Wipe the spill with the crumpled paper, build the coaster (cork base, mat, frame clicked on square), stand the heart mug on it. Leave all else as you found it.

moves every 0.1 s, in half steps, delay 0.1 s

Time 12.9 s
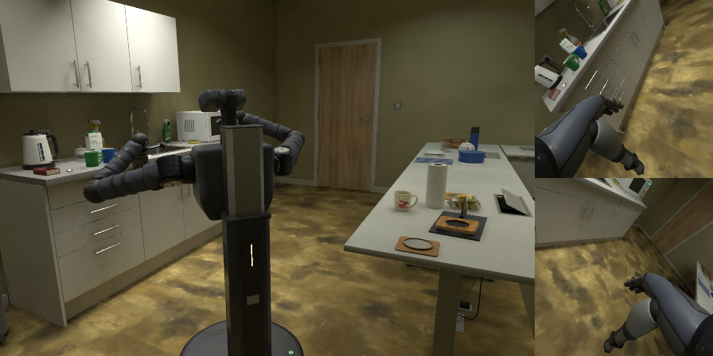C512 R469568748500600500510500599096t515488623i521606624m504606625r487607622l472604602e542548709 L357590699500600500532500405096t515512623i521394624m504394625r487393622l472396602e332583615

R504500501 B575494423
B576494423
B576494424
B575494424
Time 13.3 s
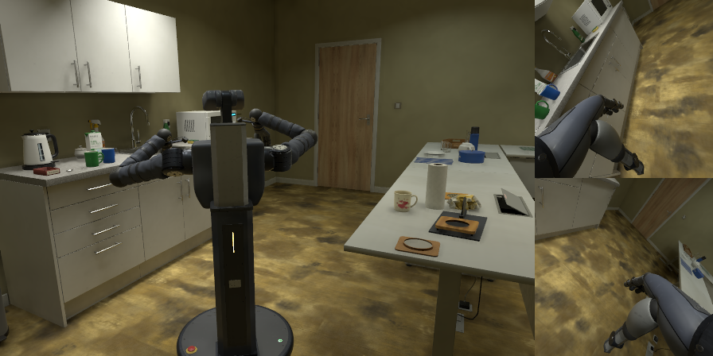C512 R499568776500600500534500594096t515488623i521606624m504606625r487607622l472604602e560548721 L378590756500600500508500400096t515512623i521394624m504394625r487393622l472396602e333583680

B574494425
B574494426
B573494428
B572495429
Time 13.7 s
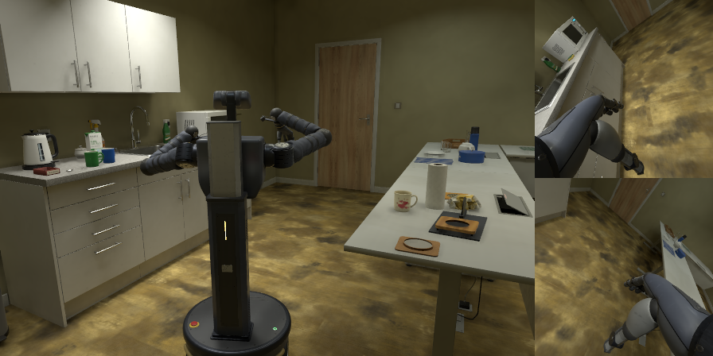C512 R539568797500600500558500581096t515488623i521606624m504606625r487607622l472604602e580548727 L417590810500600500481500402096t515512623i521394624m504394625r487393622l472396602e350583743

B571495431
B570495431
B568495432
B567496435
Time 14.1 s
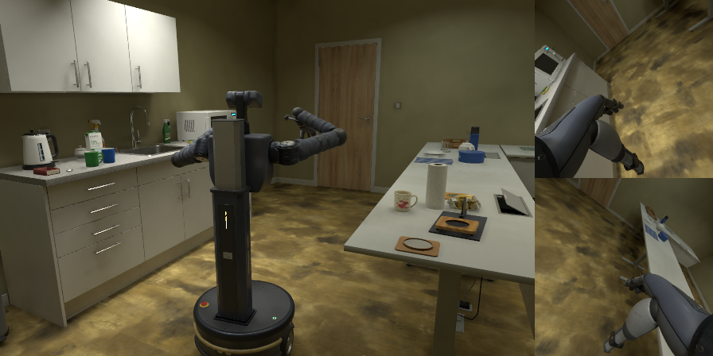C512 R571568806500600500573500568096t515488623i521606624m504606625r487607622l472604602e600548729 L454590843500600500462500408096t515512623i521394624m504394625r487393622l472396602e379583796

B566496437
B564496437
B561496439
B559497442
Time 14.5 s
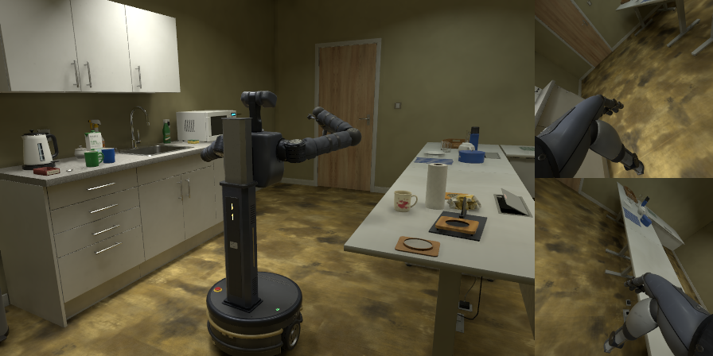C512 R605568808500600500585500552096t515488623i521606624m504606625r487607622l472604602e618548727 L498590868500600500444500417096t515512623i521394624m504394625r487393622l472396602e416583838

B558497444
R498500499 B556497445
B553497447
B551498451
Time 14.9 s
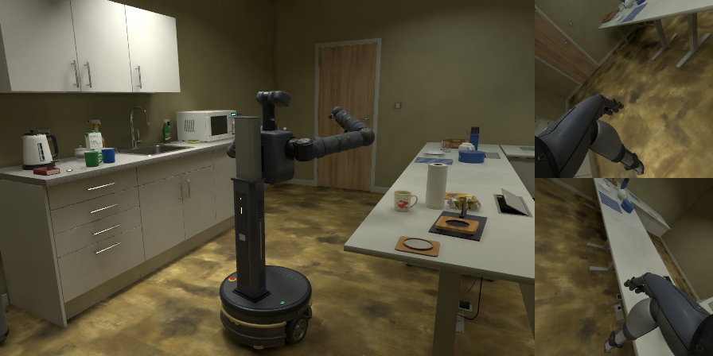C512 R639568804500600500594500534096t515488623i521606624m504606625r487607622l472604602e633548722 L545590884500600500428500430096t515512623i521394624m504394625r487393622l472396602e454583867

L497498497 B548498454
B546498455
R498498499 B543498457
B540499461
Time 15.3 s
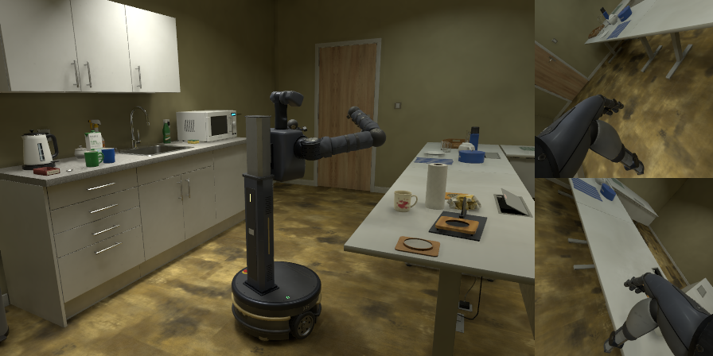C512 R659568797500600500598500521096t515488623i521606624m504606625r487607622l472604602e645548717 L577590889500600500420500440096t515512623i521394624m504394625r487393622l472396602e489583886

B537499465
B535499467
B532499469
B528499472
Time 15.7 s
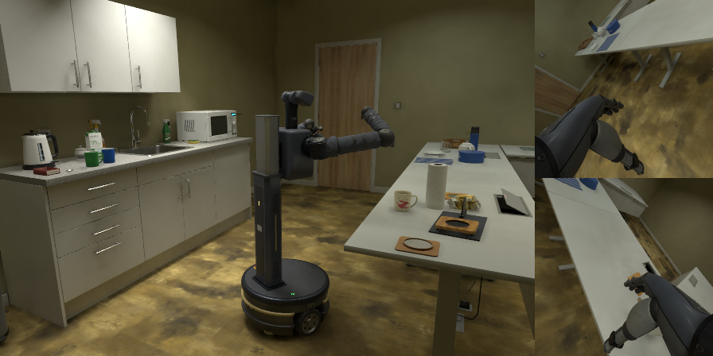C512 R676568790500600500599500511096t515488623i521606624m504606625r487607622l472604602e653548711 L604590890500600500414500449096t515512623i521394624m504394625r487393622l472396602e517583897

B525500476
B522500480
R497498501 L497498501 B519500481
B515500483
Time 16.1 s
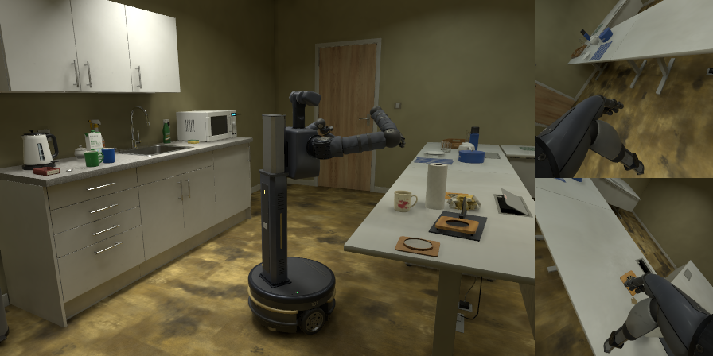C512 R687568784500600500600500503096t515488623i521606624m504606625r487607622l472604602e658548708 L623590889500600500410500456096t515512623i521394624m504394625r487393622l472396602e535583902

R499500502500498500500 L498498499 B512500487
B509500490
B506500492
R498498499
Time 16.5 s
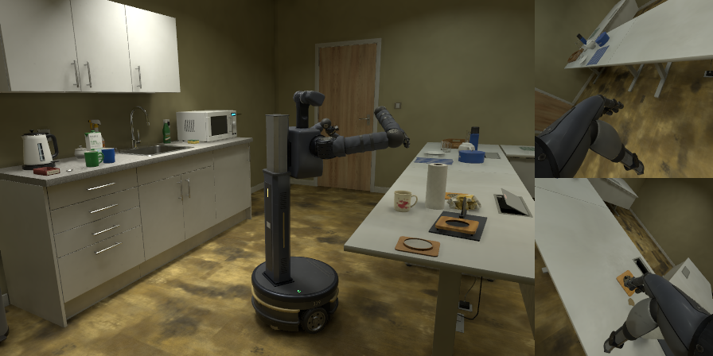C512 R691568782500600500600500502096t515488623i521606624m504606625r487607622l472604602e660548706 L629590888500600500409500458096t515512623i521394624m504394625r487393622l472396602e543583904

L498500499
hold
hold
hold
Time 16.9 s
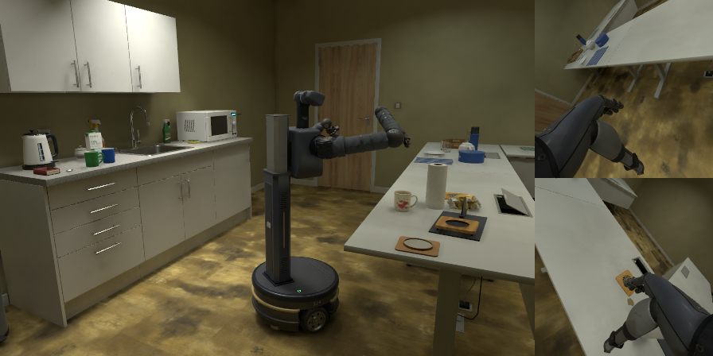C512 R691568782500600500600500502096t515488623i521606624m504606625r487607622l472604602e660548706 L629590888500600500409500458096t515512623i521394624m504394625r487393622l472396602e543583904

hold
hold
hold
B501500498
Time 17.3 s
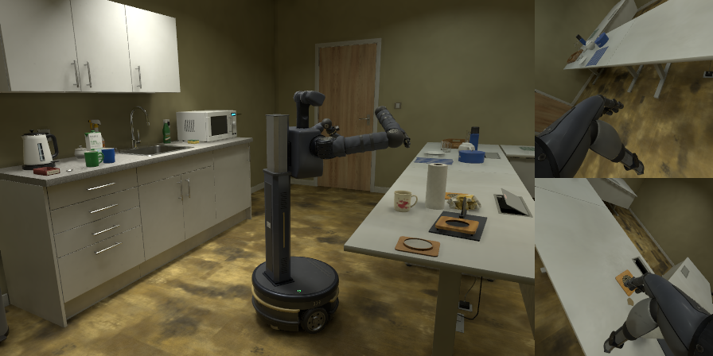C512 R691568782500600500600500501096t515488623i521606624m504606625r487607622l472604602e660548706 L629590888500600500409500458096t515512623i521394624m504394625r487393622l472396602e543583904

B503500493
B505500484
B509500473
R501500496 L503500497 B512500464
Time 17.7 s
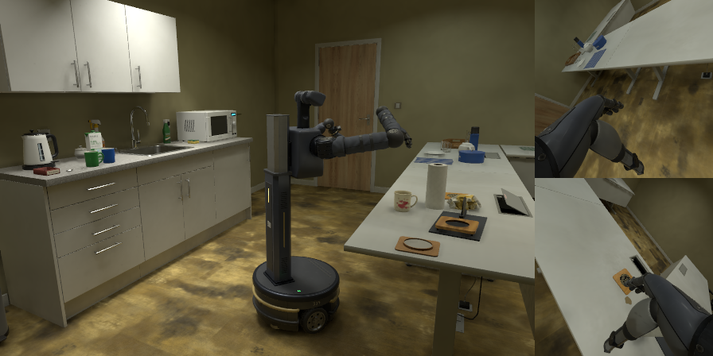C512 R693568776500600500600500497096t515488623i521606624m504606625r487607622l472604602e659548701 L637590885500600500407500463096t515512623i521394624m504394625r487393622l472396602e552583905

B515499457
B517499449
R501500498 B520499443
B522499437
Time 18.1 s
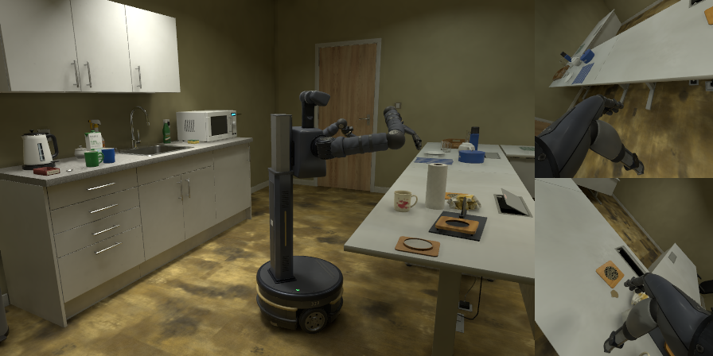C512 R700568754500600500598500481096t515488623i521606624m504606625r487607622l472604602e655548686 L661590871500600500403500477096t515512623i521394624m504394625r487393622l472396602e580583904

L503500499 B523499431
R501502498 B524498426
B526498423
L499498497 B527498422
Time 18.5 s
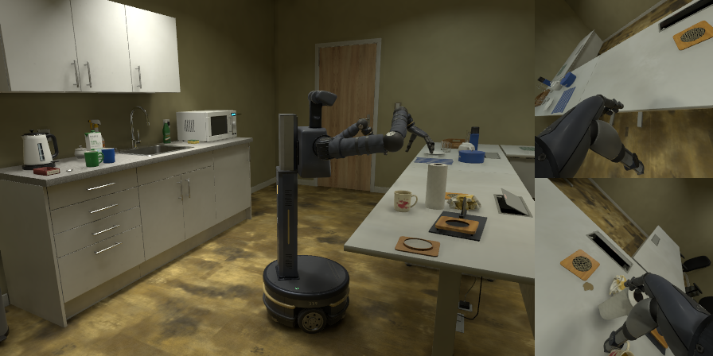C512 R703568722500600500592500460096t515488623i521606624m504606625r487607622l472604602e644548666 L692590844500600500400500500096t515512623i521394624m504394625r487393622l472396602e620583895

B527498421
B526498420
B526498422
B526498424
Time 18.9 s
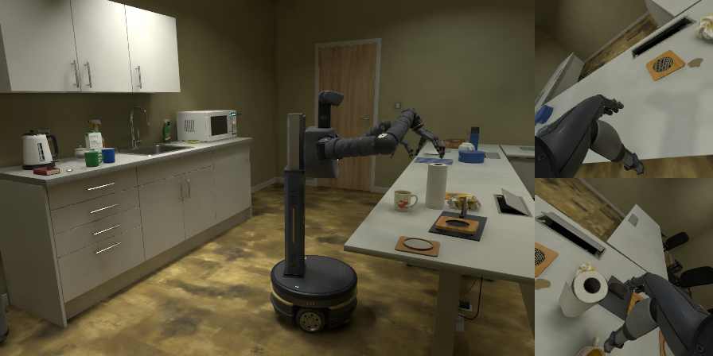C512 R699568688500600500579500439096t515488623i521606624m504606625r487607622l472604602e628548648 L717590809500600500403500524096t515512623i521394624m504394625r487393622l472396602e660583876

B524498427
B522498432
B521498438
B519498444
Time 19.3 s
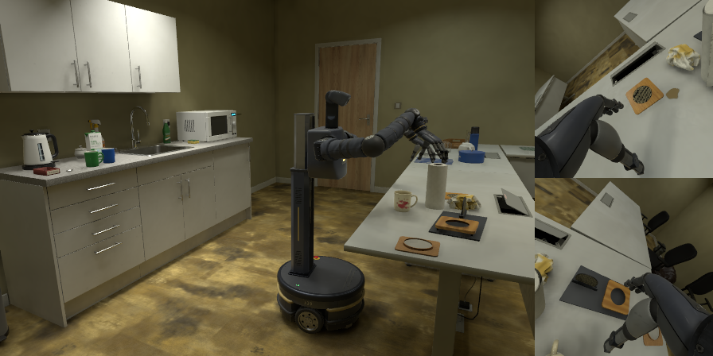C512 R689568660500600500564500424096t515488623i521606624m504606625r487607622l472604602e610548635 L732590774500600500410500544096t515512623i521394624m504394625r487393622l472396602e690583851

L499500502 B516499452
B514499460
R499498504 B511499467
B508499475
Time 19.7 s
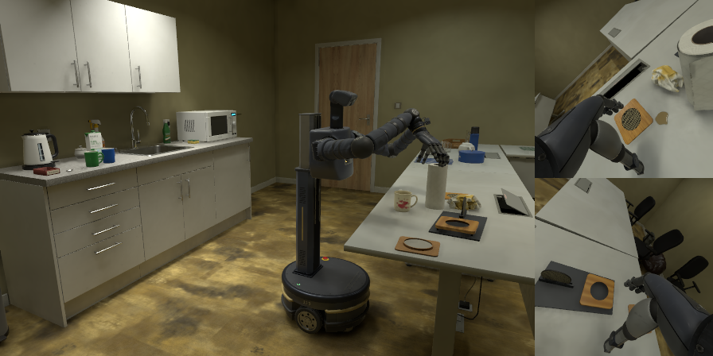C512 R680568644500600500554500416096t515488623i521606624m504606625r487607622l472604602e599548630 L738590752500600500416500555096t515512623i521394624m504394625r487393622l472396602e706583834

R501498503 L499500502 B504499485
L501498504 B501499493
L500498506
hold
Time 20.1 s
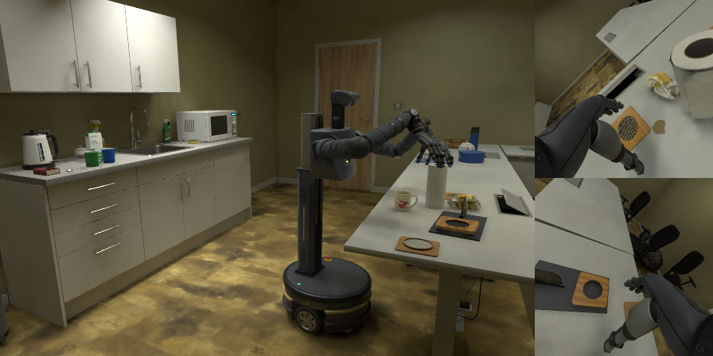C512 R678568641500600500552500415096t515488623i521606624m504606625r487607622l472604602e597548629 L738590749500600500418500557096t515512623i521394624m504394625r487393622l472396602e708583831

hold
hold
hold
hold
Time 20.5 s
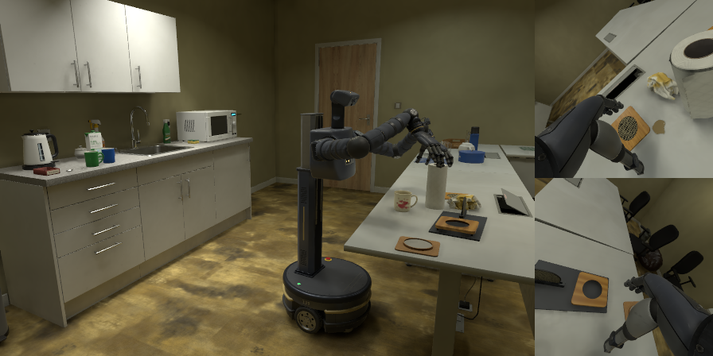C512 R678568641500600500552500415096t515488623i521606624m504606625r487607622l472604602e597548629 L738590748500600500418500557096t515512623i521394624m504394625r487393622l472396602e708583831

L500500500 B500500500
L501502490498508499500
L504506480496516499500
L506510468496524499500
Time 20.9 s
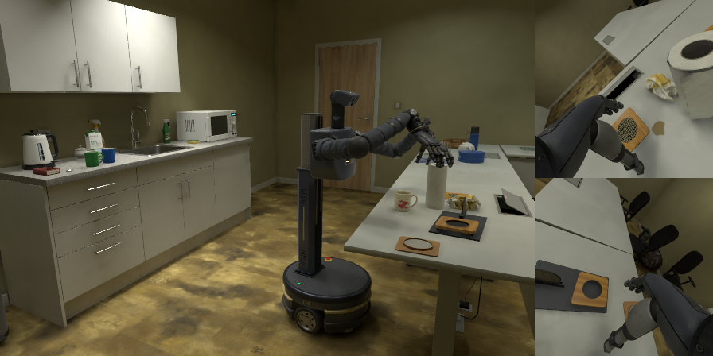C512 R678568641500600500552500415096t515488623i521606624m504606625r487607622l472604602e597548629 L739590746500600499421501562096t515512623i521394624m504394625r487393622l472396602e708584830

L509514461494530498500
L509516454492534497500
L509516454492536497500
L509516454492536497500
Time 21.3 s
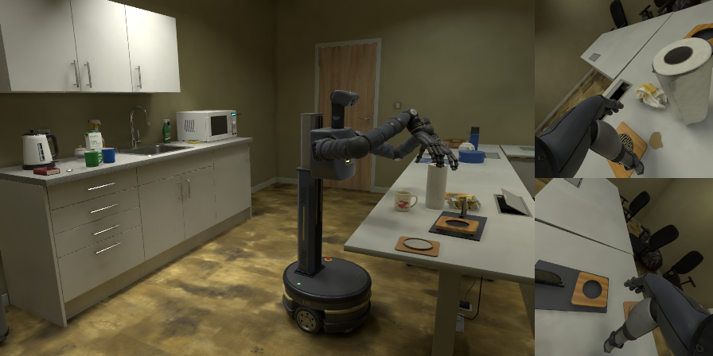C512 R678568641500600500552500415096t515488623i521606624m504606625r487607622l472604602e597548629 L741594737501600494439505579096t515512623i521394624m504394625r487393622l472396602e709587826

L509516454492536497500
L509514454492536497500
L511514455492534499500
L511514455492534499500
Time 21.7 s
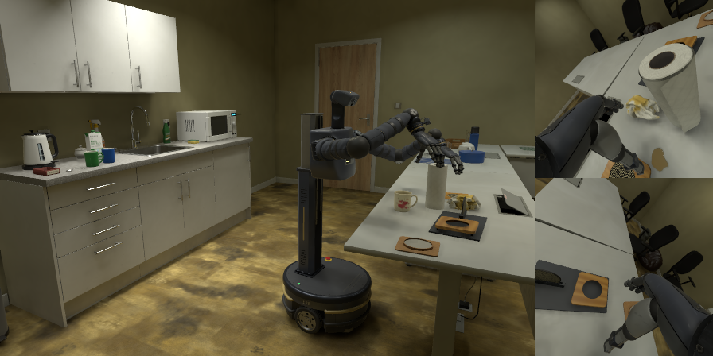C512 R678568641500600500552500415096t515488623i521606624m504606625r487607622l472604602e597548629 L743597726500599489463511592096t515512623i521394624m504394625r487393622l472396602e710590819

L508516456494536498500
L508516456492536497500
L511516455492536497500
L511514455492536497500
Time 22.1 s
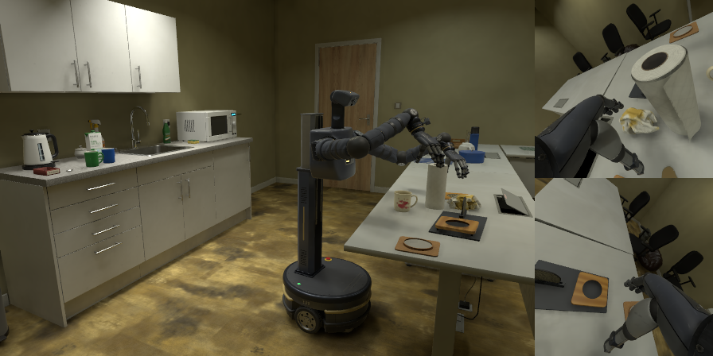C512 R678568641500600500552500415096t515488623i521606624m504606625r487607622l472604602e597548629 L746601715497599483493516598096t515512623i521394624m504394625r487393622l472396602e711592809

L511516455494534498500
L511516455494534498500
L511514455492536497500
L511514455493536496500
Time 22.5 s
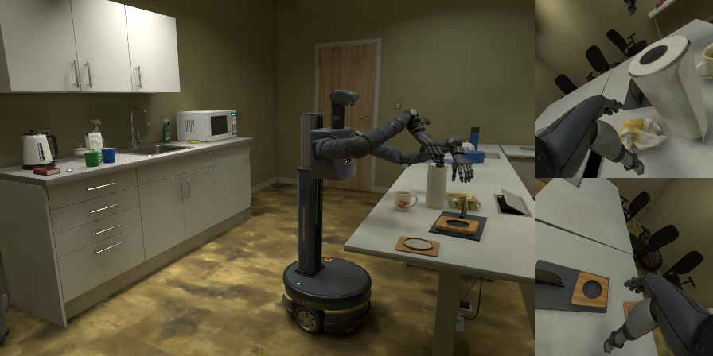C512 R678568641500600500552500415096t515488623i521606624m504606625r487607622l472604602e597548629 L748604706493598480516521597096t515512623i521394624m504394625r487393622l472396602e712591796

L510516457493534496500
L508512465494526498500
L504508476496518499500
L502504488498510499500
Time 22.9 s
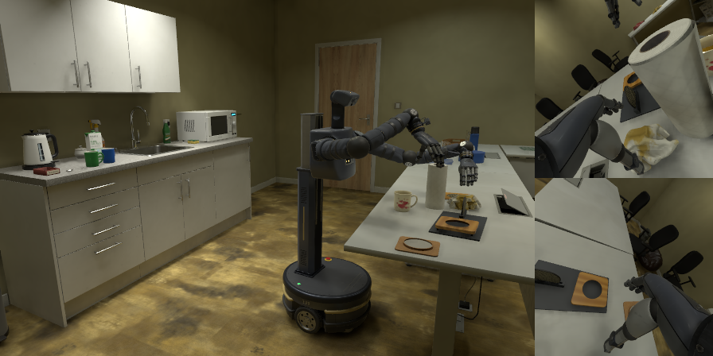C512 R678568641500600500552500415096t515488623i521606624m504606625r487607622l472604602e597548629 L749607698491597478536524590096t515512623i521394624m504394625r487393622l472396602e712587783

hold
hold
hold
L500506500t500496501i500505501m500505500r500505500l500503502
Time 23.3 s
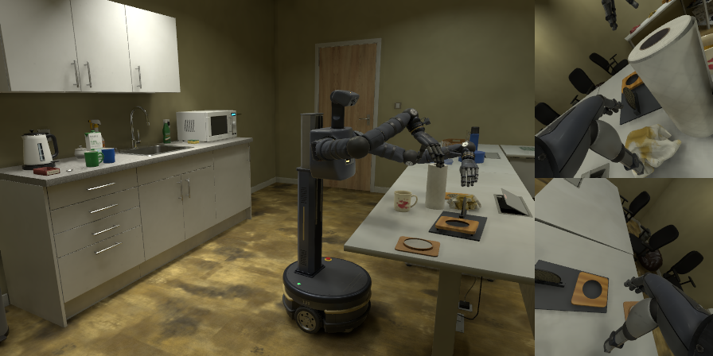C512 R678568641500600500552500415096t515488623i521606624m504606625r487607622l472604602e597548629 L749607698490597478537524590096t515512623i521394624m504394625r487393622l472396602e712586782

L500514500
L500528500i500506501m500505500r500505500l500503502
L500542500499500497500t500493500i500506500m500505500r500505500l500504502
L500552500t500494500m500505500r500505500
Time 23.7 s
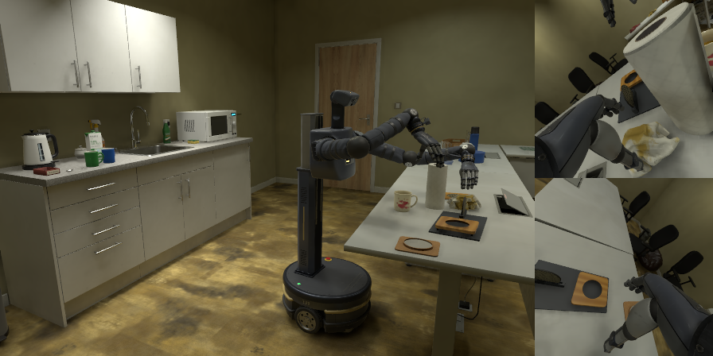C512 R678568641500600500552500415096t515488623i521606624m504606625r487607622l472604602e597548629 L749613698491597478537524590091t515507624i521402626m504400625r488399622l472399604e711589782

L500554500t500494500i500504500m500505500r500505500l500503502
L500548500t500495500i500505500m500505500r500505500
L500540500t500494500i500505500m500505500r500505500l500502501
L499530502t500494500i500505500m500505500r500505500l500505502
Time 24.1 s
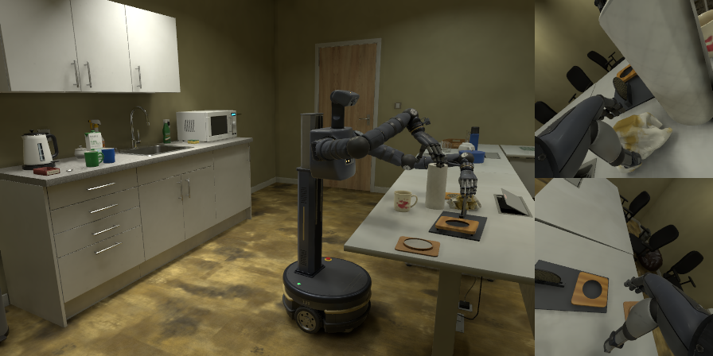C512 R678568641500600500552500415096t515488623i521606624m504606625r487607622l472604602e597548629 L749624698491597477537524590075t515498624i521409625m504407625r488407622l472404607e710593782

L499520502t500494500i500505500m500505500r500505500l500505502
Lt500494500i500505500m500505500r500505500l500505502
L500502500t500495500i500505500m500505500r500505500l500506501
Lt500495500i500505500m500505500r500505500
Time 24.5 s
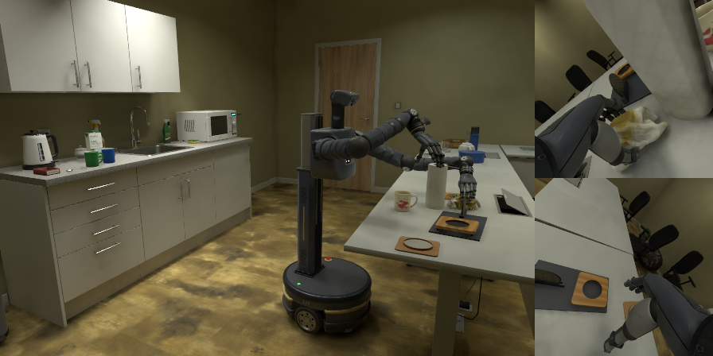C512 R678568641500600500552500415096t515488623i521606624m504606625r487607622l472604602e597548629 L749626698491597477537524590064t515492624i521414625m504412625r488412622l472411609e709594782

Lt500495500i500505500m500505500r500505500l500504500
Lt500495500i500505500m500505500r500505500l500504500
Lt500496500i500505500m500505500r500505500l500504500
Lt500496500i500505500m500505500r500505500l500504500
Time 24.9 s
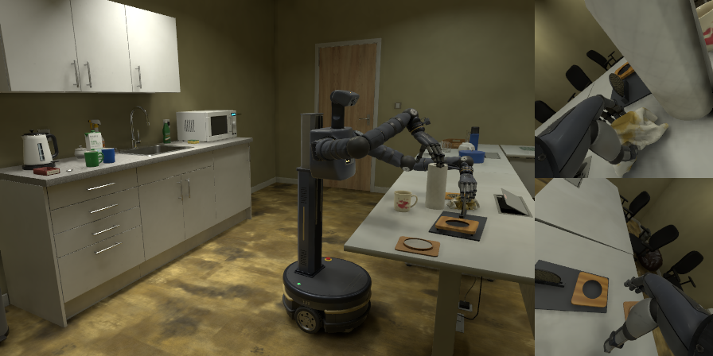C512 R678568641500600500552500415096t515488623i521606624m504606625r487607622l472604602e597548629 L749626698491597477537524590052t515486624i521421625m504419625r488419622l473418609e709594782

Lt500496500i500505500m500505500r500505500l500504500
Lt500496500i500505500m500505500r500505500l500504500
Lt500496500i500505500m500505500r500505500l500504500
Lt500496500i500505500m500505500r500505500l500504500
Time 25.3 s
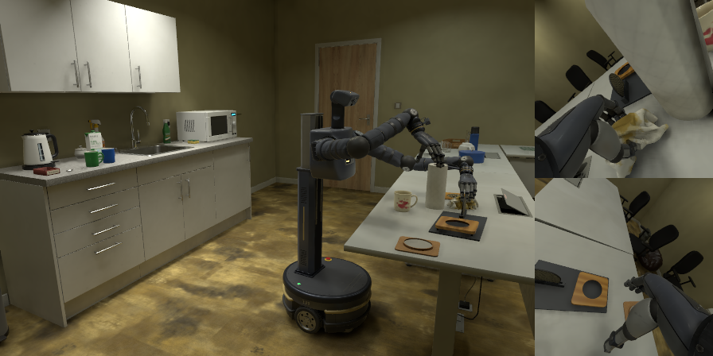C512 R678568641500600500552500415096t515488623i521606624m504606625r487607622l472604602e597548629 L749626698491597477537524590042t515482624i521426625m504424625r488424622l473422609e709594782

Lt500496500i500505500m500505500r500505500l500504500
Lt500496500i500505500m500505500r500505500l500504500
Lt500496500i500505500m500505500r500505500l500504500
Lt500496500i500505500m500505500r500505500l500505500
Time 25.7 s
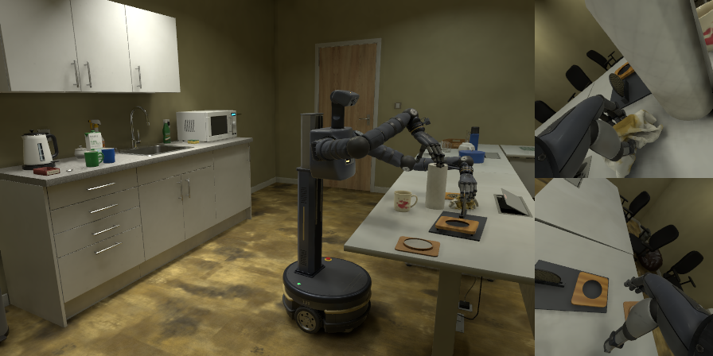C512 R678568641500600500552500415096t515488623i521606624m504606625r487607622l472604602e597548629 L749626698491597477537524590030t516478624i521433625m504431625r488431622l472428609e709594782

Lt499496500i500505500m500505500r500505500l500505500
Lt499496500i500505500m500505500r500505500l500505500
Lt500496500i500505500m500505500r500505500l500505500
Lt500495500i500506500m500505500r500505500l500505500
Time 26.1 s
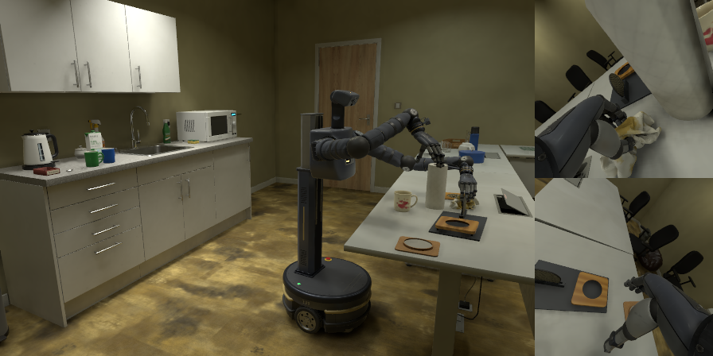C512 R678568641500600500552500415096t515488623i521606624m504606625r487607622l472604602e597548629 L749626698491597477537524590021t515474624i521439626m504436625r488436622l472433609e709594782

Lt500495500i500506500m500505500r500505500l500506500
Lt500495500i500506500m500505500r500505500l500506500
Lt500495500i500506500m500505500r500505500l500506500
Lt500495500i500506500m500505500r500505500l500506500
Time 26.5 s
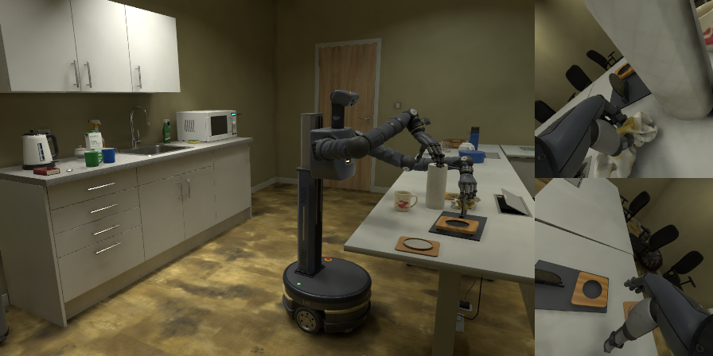C512 R678568641500600500552500415096t515488623i521606624m504606625r487607622l472604602e597548629 L749626698491597477537524590009t515468624i521445626m504443625r488442622l472440609e709594782

Lt500495500i500506499m500505500r500505500l500506500
Lt500495500i500507498m500505500r500505500l500506500
Lt500494500m500505500r500506500l500506500
Lt500494500m500505500r500506500l501505500
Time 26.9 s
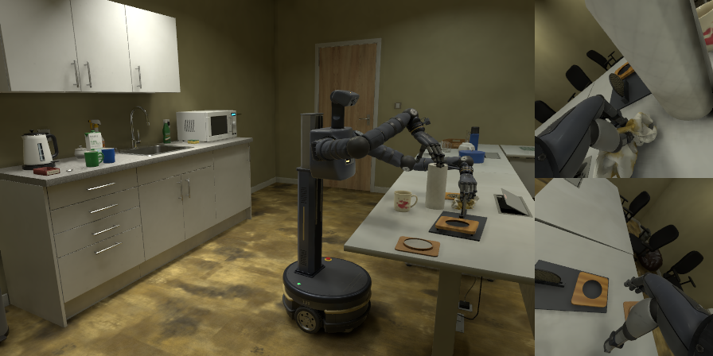C512 R678568641500600500552500415096t515488623i521606624m504606625r487607622l472604602e597548629 L749626698491597477537524590000t515465625i521450625m504448626r488448622l472448610e709594782

Lt500492499i500503499m500505499r500505500
Lt500494498i500502499m500501499
Lt501486495i499508497m500503498
Lt502476491i498514495m500506497
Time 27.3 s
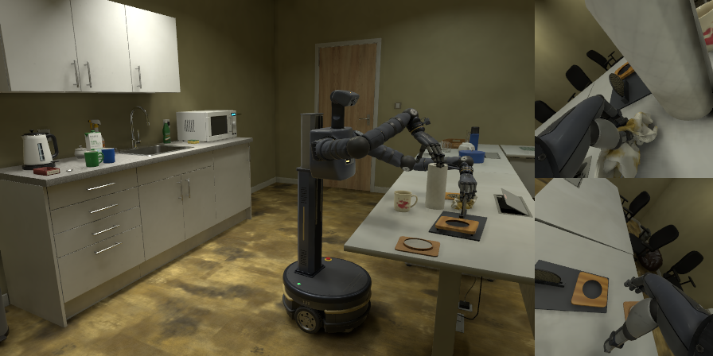C512 R678568641500600500552500415096t515488623i521606624m504606625r487607622l472604602e597548629 L749626698491597477537524590000t515462625i522449626m504451625r488453622l473451610e709594782

Lt504468485i498518492m500508496
hold
hold
Lt505469486
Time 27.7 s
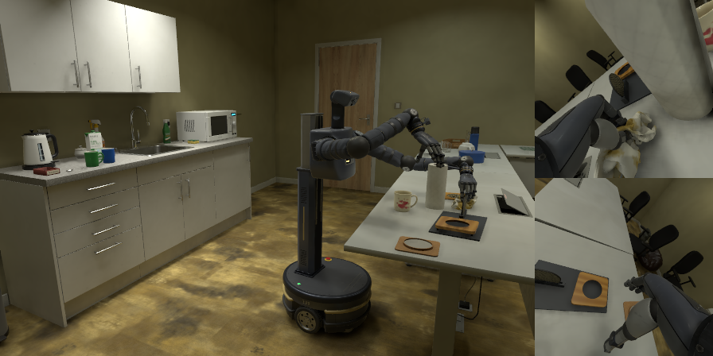C512 R678568641500600500552500415096t515488623i521606624m504606625r487607622l472604602e597548629 L749626698491597477537524590000t513461625i519448626m502452625r488453622l473451610e709594782

Li500519492
hold
hold
L500492500i499519491
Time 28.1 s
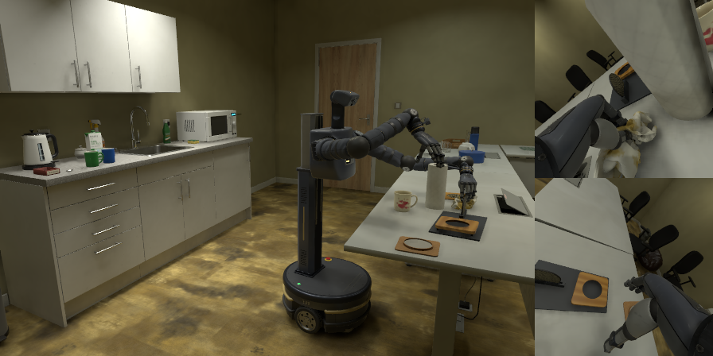C512 R678568641500600500552500415096t515488623i521606624m504606625r487607622l472604602e597548629 L749626698491597477537524590000t514461625i520449626m502452625r488453622l473451610e709594782

L500478500
L502460507
L507446517i498520491
L519446542e517474531
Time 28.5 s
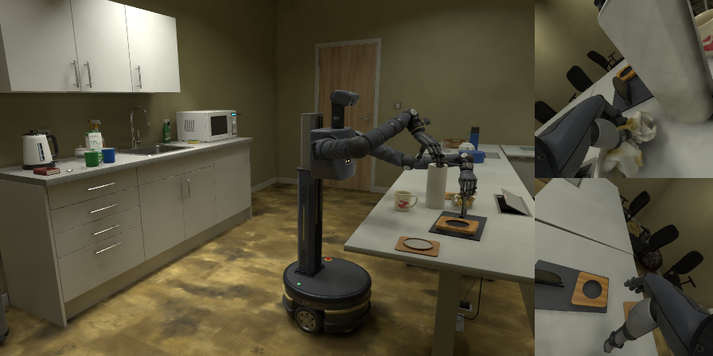C512 R678568641500600500552500415096t515488623i521606624m504606625r487607622l472604602e597548629 L750618700491597477537524590000t515460625i521448626m502452625r488453622l473451610e710592783

L531456572
L537466591
L535474596
L521480600
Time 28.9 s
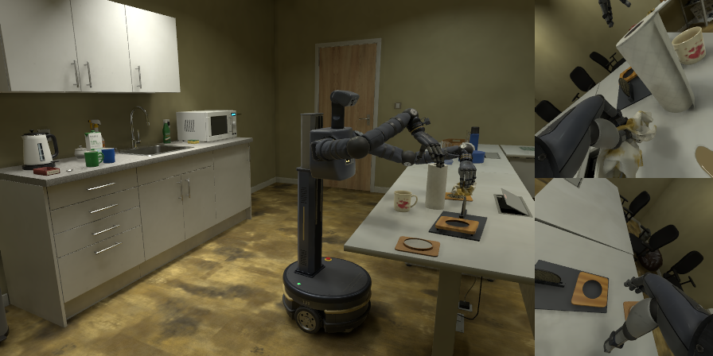C512 R678568641500600500552500415096t515488623i521606624m504606625r487607622l472604602e597548629 L757610718492597477537524590000t515460625i522448626m502452625r488453622l473451610e713588795

L505488603
L479508586
L452532554
L441552514
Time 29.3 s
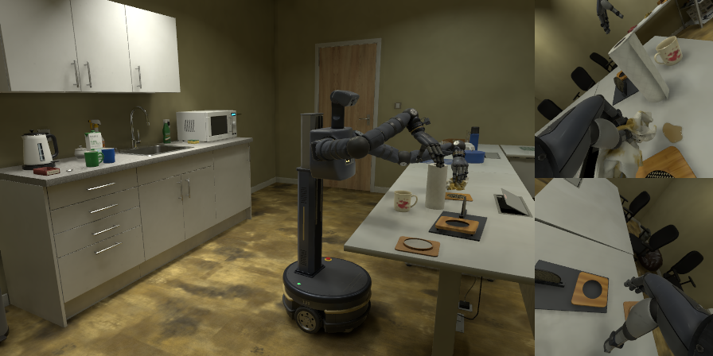C512 R678568641500600500552500415096t515488623i521606624m504606625r487607622l472604602e597548629 L751613736492597477537524590000t515460625i522448626m502452625r488453622l473451610e710594812

L444564483
L462570476e480532514
L480568485
L489560494
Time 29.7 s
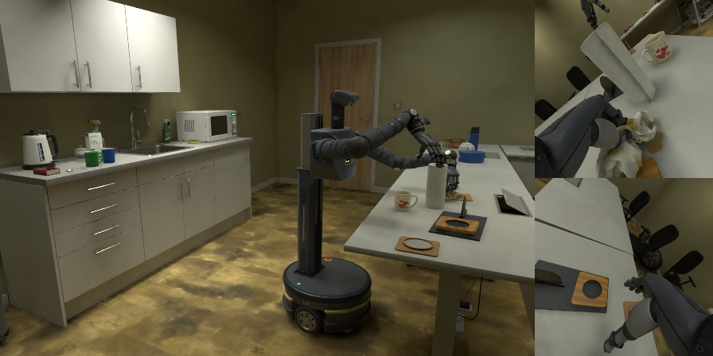C512 R678568641500600500552500415096t515488623i521606624m504606625r487607622l472604602e597548629 L744626732491597477537524590000t515460625i522448626m502452625r488453622l473451610e705601816

L489550496
L482532498
L472512503t504470486
L465502509
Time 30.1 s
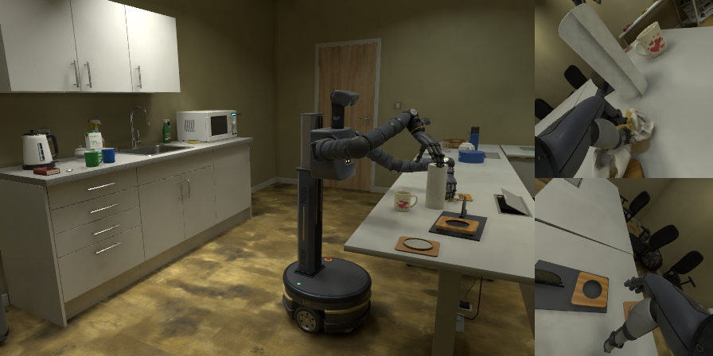C512 R678568641500600500552500415096t515488623i521606624m504606625r487607622l472604602e597548629 L740634732491597477537524590000t515460625i522448626m502452625r488453622l473451610e703605818

L464500513
L468500519
L475500525
L494500523
